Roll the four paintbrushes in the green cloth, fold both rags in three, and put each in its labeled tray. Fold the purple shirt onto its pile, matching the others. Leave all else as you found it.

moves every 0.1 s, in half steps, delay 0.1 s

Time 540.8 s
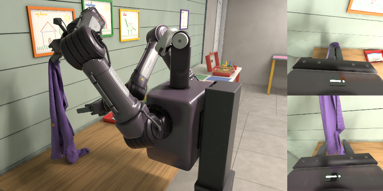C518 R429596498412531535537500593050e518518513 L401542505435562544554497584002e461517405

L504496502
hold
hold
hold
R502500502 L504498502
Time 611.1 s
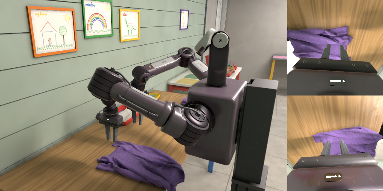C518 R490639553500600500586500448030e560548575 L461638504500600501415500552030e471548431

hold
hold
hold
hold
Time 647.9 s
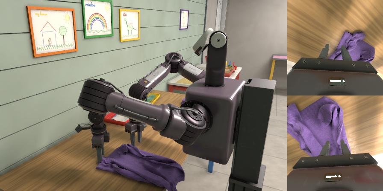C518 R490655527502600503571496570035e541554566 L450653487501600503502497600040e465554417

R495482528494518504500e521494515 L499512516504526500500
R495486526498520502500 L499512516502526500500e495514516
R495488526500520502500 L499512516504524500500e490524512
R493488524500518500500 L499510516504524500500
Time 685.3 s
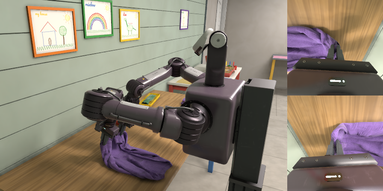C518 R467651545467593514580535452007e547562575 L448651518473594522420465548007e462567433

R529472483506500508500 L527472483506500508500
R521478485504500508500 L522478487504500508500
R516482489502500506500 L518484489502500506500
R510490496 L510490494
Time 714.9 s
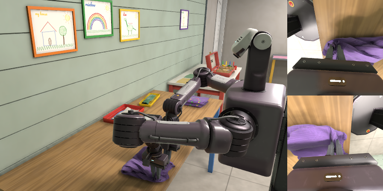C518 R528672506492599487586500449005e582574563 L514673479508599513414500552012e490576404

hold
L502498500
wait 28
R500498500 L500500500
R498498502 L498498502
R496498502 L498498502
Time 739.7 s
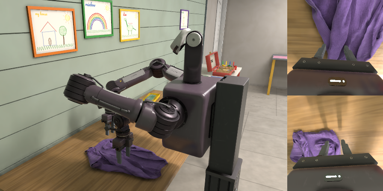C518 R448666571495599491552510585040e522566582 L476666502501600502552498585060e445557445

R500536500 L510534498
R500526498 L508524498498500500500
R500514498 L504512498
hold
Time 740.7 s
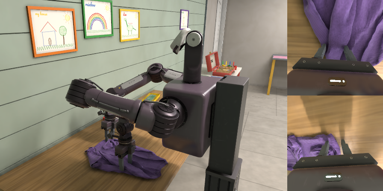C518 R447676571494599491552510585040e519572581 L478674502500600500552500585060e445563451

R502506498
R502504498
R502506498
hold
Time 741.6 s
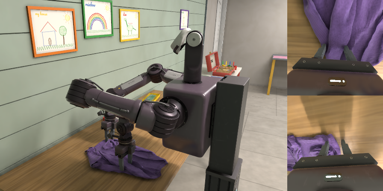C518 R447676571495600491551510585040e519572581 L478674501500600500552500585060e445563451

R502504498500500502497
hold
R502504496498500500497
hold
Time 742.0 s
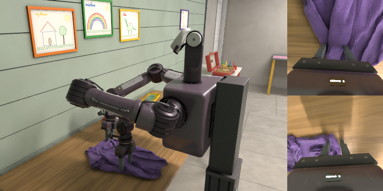C518 R448676571495600492551510585033e519572581 L478674502500600500552500585060e445563451

R502504496498500500497
hold
R502504496498500502497
hold
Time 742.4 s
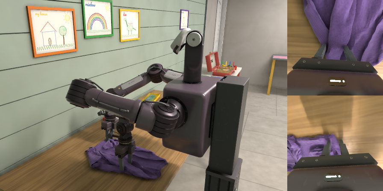C518 R448676571495600492552510585028e519572581 L478674502500600500552500585060e445563451

R502504496500500500497
hold
R500504494498500500497
hold
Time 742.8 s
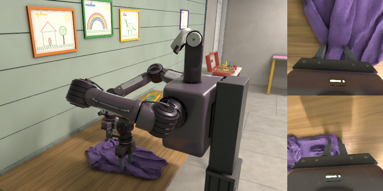C518 R448676571495600492552510585023e519572581 L478674502500600500552500585060e445563451

R502506496498500502497
hold
R502504498500500500497
hold
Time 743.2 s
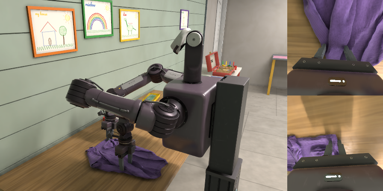C518 R447676571494599491552511585017e519572581 L478674502500600500552500585060e445563451

R502504496500500500497
hold
R504504498500500500497
hold
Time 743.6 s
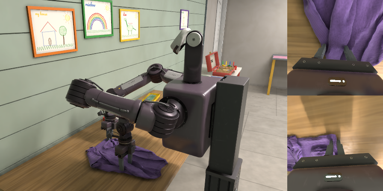C518 R447676571494599491552510585012e519572581 L478674501500600500552500585060e445563451

R504506500500500500497
hold
R504504500
hold
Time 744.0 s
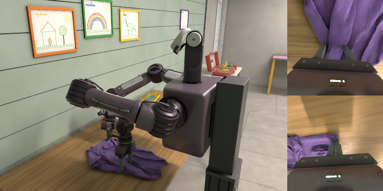C518 R447676571494599491551511585003e519572581 L478674501500600500552500585060e445563451

R504506500
R502506498500500500496
R502506496
R502506494
R500504494500500498508
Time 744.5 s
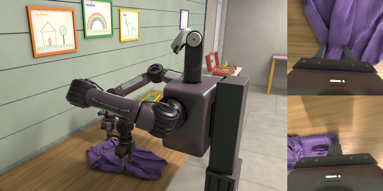C518 R447676570494599491551511585002e519573581 L478674502500600500552500585060e445563451

R500504492
R500506492
R500506492
hold
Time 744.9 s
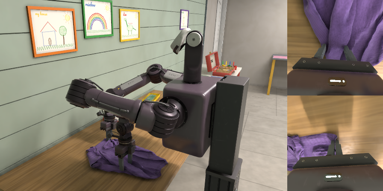C518 R446676569495599491552511585003e518573580 L478674502500600500552500585060e445563451

R502504494
hold
hold
hold
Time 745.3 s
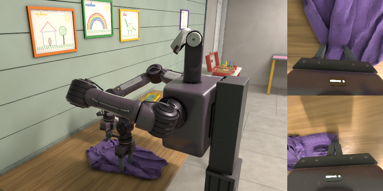C518 R446676569495599491552511585003e518573580 L478674502500600500552500585060e445563451

L502500500500500500490
L500500500500500500490
L500500498500500500490
hold
L502498498500500500490
L502498500500500500490
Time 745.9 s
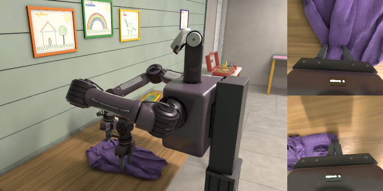C518 R446676569495599491552511585003e518573580 L477674501500600500552500585050e445563451

L502500500502500500490
L502500500500500500490
hold
L500498500500500502490
L500500500500500502490
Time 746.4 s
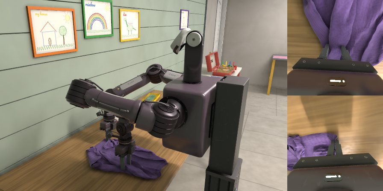C518 R446676569495599491552511585003e518573580 L478674502500600500552500585040e445563451

L502500498500500500490
L502500498500500500490
L502498498500500500490
L500498500
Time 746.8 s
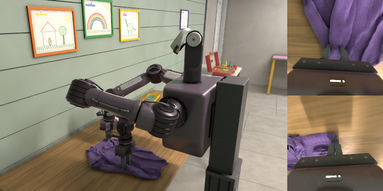C518 R446676569495599491552511585003e518573580 L478674501500600500552500585030e445563451

L500498500500500500490
L502500500500500500490
L502500500502500500490
hold
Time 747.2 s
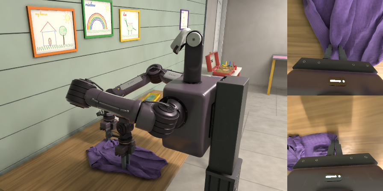C518 R446676569495599491552511585003e518573580 L478674502500600500552500585020e445563451

hold
L500500498500500500495
L500500498500500500495
hold
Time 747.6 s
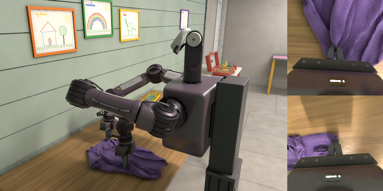C518 R446676569495599491552511585003e518573580 L478674502500600500552500585005e445563450

L502498500
hold
L502500500500500500490
hold
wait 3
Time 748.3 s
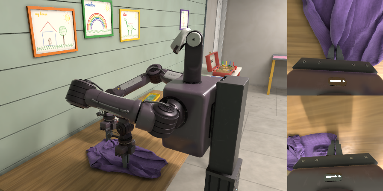C518 R446676569495599491552511585003e518573580 L478675502500600500552500585005e445563450

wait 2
L502498500
L502498502
L504500506
L508500510
L510498512
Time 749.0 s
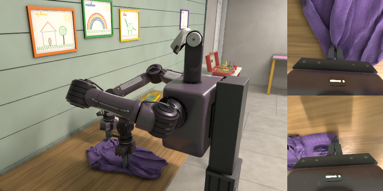C518 R446676569495599491552511585003e518573580 L478674502500600500552500585005e445563451

L508498512
L508500512
L508500512
L508500510
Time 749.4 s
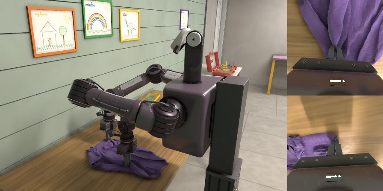C518 R446676569495599491552511585003e518573580 L480674505500600500552500585005e445563454

L508500508
hold
hold
hold
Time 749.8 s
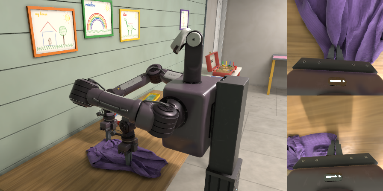C518 R446676569495599491552511585003e518573580 L481675507500600500552500585005e446564456

hold
R502496496504500502490 L502496500
R502488494506500502500 L502492502
R500480492510500502500 L504490502
R498474492512500502500 L504488502
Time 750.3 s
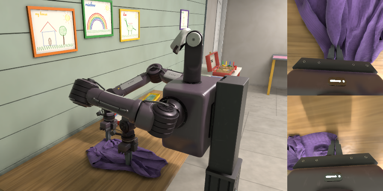C518 R446675568494600493551509585003e518572580 L481674507500600500552500585005e446563456

R498476492512500502500 L504488502
R498484492512500500500 L504488502
R496490492512500498500 L504488502
R498492492512500498500 L504488502
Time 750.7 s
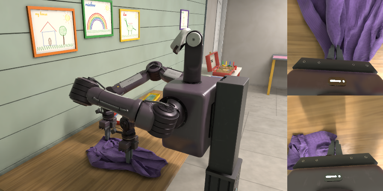C518 R445671567493600502551502586002e517568577 L481671508500600500552500585005e446562456

R498494492512500498500 L506490504e504490504
R498494490512500498500 L506490506
R498492492512500498500 L506490506
R496492492512502498500 L506490508502500498500
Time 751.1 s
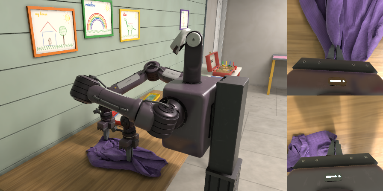C518 R444670565495599511551493586002e513567572 L482669509500600500552500585005e447560457

R496494492512502498500 L508492508
R496494490512500498500 L508494508502500500500
R498494490512500498500 L508496508502500500500
R498496490512500498500 L510496510504500498500
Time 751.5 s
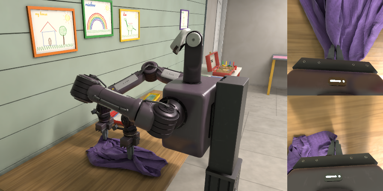C518 R443669563497598519552485584002e510567566 L483668510501600501552498585005e447560457

R496500490512500498500 L510498510
R493502486512500498500 L508500508502500498500
R493504484512500496500 L508502508502500498500
R493504484512500496500 L510504508
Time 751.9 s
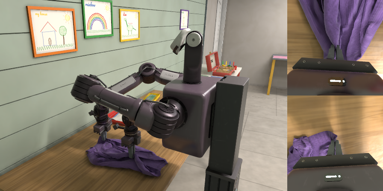C518 R441669561499596528552477582002e506568559 L485667513502600503552496585005e448560458

R493506484512500498500 L510506508504500500500
R491508486512502498500 L508506508
R493510486510502498500 L508506506502500498500
R495510486508500496500 L506504506
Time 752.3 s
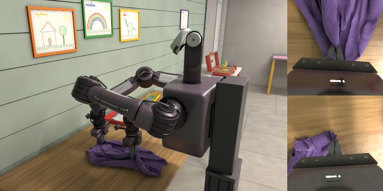C518 R439670558502593536551468580002e502572549 L487669514503600505552494585005e448562459

R498510492506500496500 L504504506502500500500
R500508494506500498500e493534474 L506502506
R502504498
hold
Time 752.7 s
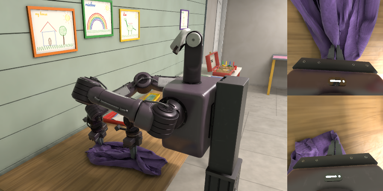C518 R437673555504591541551463578002e500578542 L487670515503600506552493585005e448563460

R502498500 L502500500
hold
hold
hold
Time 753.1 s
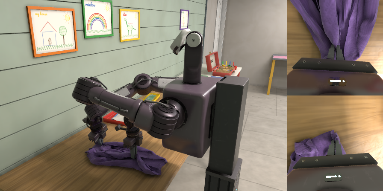C518 R437673555504591541551462578002e500579542 L487670516503600506552493585005e448563460

L502498500
R506498502
L502498502
hold
hold
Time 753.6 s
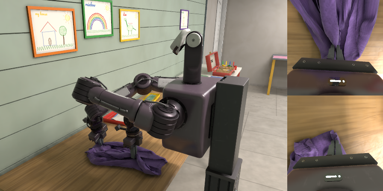C518 R438673555504591541551462578002e500578542 L487670516503600506552493585005e448563460

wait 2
R504502500 L500502496498500500500
R502504498 L498508494496500502500
R502506498 L496510492
R504506498 L498508492498500502500
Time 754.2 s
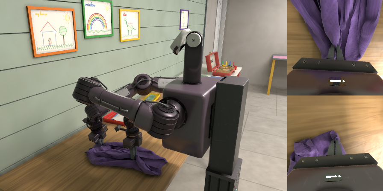C518 R437674555504591541551462578002e500579542 L487671515503600504552495585005e448563461

L500504496498500502500
R504500500
hold
hold
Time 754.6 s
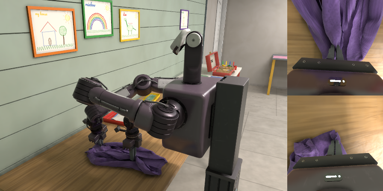C518 R437674555504591541551462578002e500580542 L486672514502600503552496586005e448564461

R502500500500500500511 L502500500500500500519
hold
R504498500
hold
hold
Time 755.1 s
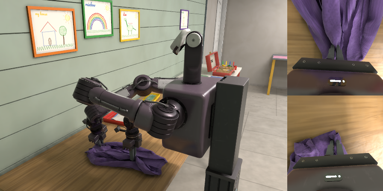C518 R437674555504591541550462578013e500580541 L486672514502600503552496586005e448564462

hold
hold
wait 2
R502498498494500502500 L500484498
R498498492488500506500 L496466494
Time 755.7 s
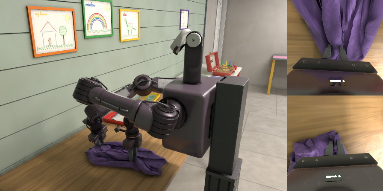C518 R437674555504591541550462578013e500580541 L486672514502600503552496586024e448564461

R496496488484498509500 L490454490502500498500e497468466
R495492484482498511500 L484450489504500498500
R495482486482498513500 L476454487504506498500
R500472490482498513500 L470462487504510498500
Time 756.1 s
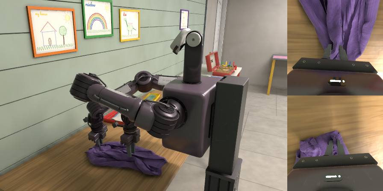C518 R436674552499595531551474582013e502576549 L484663512503600505552494585024e447558454

R504460494480498511500 L466472489504514500500
R510454498480500511500 L462480491502518502500
R526458503482506509500 L462484491502522500500
R544464508484512505500 L462484493502522500500
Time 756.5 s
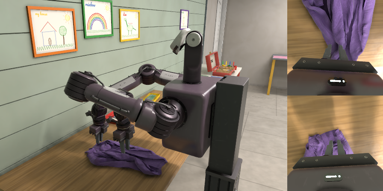C518 R436666551490598518552490585013e508568562 L476657510504600507560492579024e447554444

R554470512484514503500 L462484493502520502500
R557474516484514503500 L460484493502520502500
R559476516484516501500 L462486493502520500500
R557474514486516501500 L462486495502520502500
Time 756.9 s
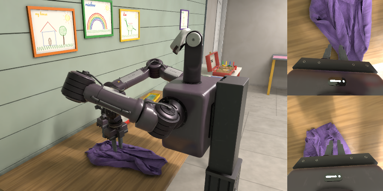C518 R446659553488599507560502580013e518564578 L467654508505600508573491568024e447552437

R559476514486516501500 L464492497502520502500
R560478512486516501500 L464496501502520502500e504494500
R562484506488516498500 L466498505502520502500
R564490498490516496500 L466498505500520502500
